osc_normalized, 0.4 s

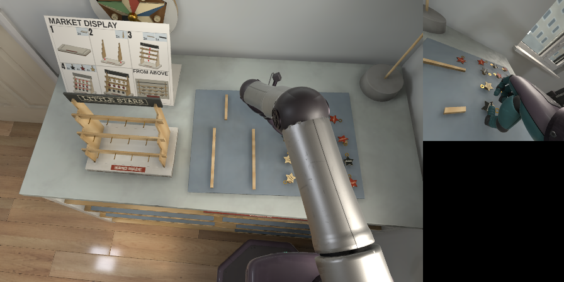R 560 28 41, -4 -21 -98, -45 -87 20, 14, tips 17 26 106, 17 68 108, 6 44 75, -10 40 66, -22 39 59. Base. Camera 122 230 988, 38 7 -92, 9 -100 -4

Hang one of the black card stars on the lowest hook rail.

[0.001, -0.002, -0.055, 0.004, -0.004, -0.007, 0.70, 0.000, 0.000, 0.000, 0.000, 0.000, 0.000, 0.000, 0.000, 0.000, 0.000, 0.000, 0.000, 0.000, 0.000, 0.000, 0.000, 0.000, 0.000]
